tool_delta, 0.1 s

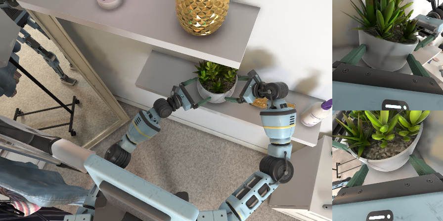R 207 1002 500, -63 65 41, 54 -1 84, 110. L 60 1005 506, 87 12 48, 48 0 -88, 110. Camera 1075, -10 92 37, 99 11 0

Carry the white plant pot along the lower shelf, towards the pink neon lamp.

R513488514508503495498 L501517513495498501500
